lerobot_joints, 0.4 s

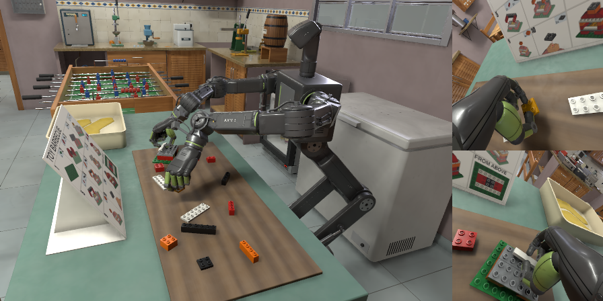R joints 86 5 -86 70 47 -81 82, 619 28 45, 5 5 -100, 97 -24 4, 3, tips 18 33 106, 18 58 108, 6 44 64, -10 42 57, -21 41 52. L joints 106 51 -114 93 62 -77 92, 571 356 48, 0 -1 -100, -71 -71 1, 8, tips 17 -31 107, 18 -62 107, 6 -45 63, -10 -43 56, -22 -42 51. Torso joints 344. Base. Camera 606 1221 581, -19 -89 -42, -98 19 4
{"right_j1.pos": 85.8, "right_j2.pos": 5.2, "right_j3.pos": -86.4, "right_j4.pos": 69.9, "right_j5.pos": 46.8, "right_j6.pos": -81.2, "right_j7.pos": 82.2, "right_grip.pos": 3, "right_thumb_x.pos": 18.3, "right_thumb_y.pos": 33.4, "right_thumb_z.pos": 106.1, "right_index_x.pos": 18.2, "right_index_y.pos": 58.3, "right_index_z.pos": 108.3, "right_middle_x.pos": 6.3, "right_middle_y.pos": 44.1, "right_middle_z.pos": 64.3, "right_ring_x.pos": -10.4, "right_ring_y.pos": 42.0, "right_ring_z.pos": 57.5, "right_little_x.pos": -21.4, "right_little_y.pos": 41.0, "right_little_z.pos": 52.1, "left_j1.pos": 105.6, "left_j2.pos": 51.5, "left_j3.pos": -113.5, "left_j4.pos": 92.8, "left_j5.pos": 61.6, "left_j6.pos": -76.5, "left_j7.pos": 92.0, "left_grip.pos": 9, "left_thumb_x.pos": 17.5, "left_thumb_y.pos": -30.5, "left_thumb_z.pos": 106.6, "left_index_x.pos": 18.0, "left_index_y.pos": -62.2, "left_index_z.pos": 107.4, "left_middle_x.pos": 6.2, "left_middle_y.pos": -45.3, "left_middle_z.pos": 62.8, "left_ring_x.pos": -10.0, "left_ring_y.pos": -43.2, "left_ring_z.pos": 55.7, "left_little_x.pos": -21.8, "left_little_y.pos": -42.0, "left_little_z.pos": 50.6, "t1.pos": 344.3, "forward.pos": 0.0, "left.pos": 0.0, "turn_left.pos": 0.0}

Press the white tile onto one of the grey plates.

{"right_j1.pos": 85.0, "right_j2.pos": 5.0, "right_j3.pos": -86.7, "right_j4.pos": 68.9, "right_j5.pos": 46.2, "right_j6.pos": -80.2, "right_j7.pos": 82.1, "right_grip.pos": 0, "right_thumb_x.pos": 16.3, "right_thumb_y.pos": 36.4, "right_thumb_z.pos": 105.1, "right_index_x.pos": 19.3, "right_index_y.pos": 51.7, "right_index_z.pos": 104.0, "right_middle_x.pos": 6.3, "right_middle_y.pos": 45.1, "right_middle_z.pos": 63.3, "right_ring_x.pos": -10.4, "right_ring_y.pos": 43.0, "right_ring_z.pos": 56.5, "right_little_x.pos": -21.0, "right_little_y.pos": 41.0, "right_little_z.pos": 52.1, "left_j1.pos": 105.5, "left_j2.pos": 51.4, "left_j3.pos": -113.5, "left_j4.pos": 92.7, "left_j5.pos": 61.6, "left_j6.pos": -76.5, "left_j7.pos": 91.9, "left_grip.pos": 0, "left_thumb_x.pos": 18.2, "left_thumb_y.pos": -34.5, "left_thumb_z.pos": 103.9, "left_index_x.pos": 19.0, "left_index_y.pos": -57.1, "left_index_z.pos": 104.6, "left_middle_x.pos": 6.3, "left_middle_y.pos": -45.4, "left_middle_z.pos": 62.7, "left_ring_x.pos": -10.1, "left_ring_y.pos": -43.5, "left_ring_z.pos": 55.6, "left_little_x.pos": -21.4, "left_little_y.pos": -42.0, "left_little_z.pos": 50.6, "t1.pos": 344.3, "forward.pos": 0.0, "left.pos": 0.1, "turn_left.pos": 0.0}
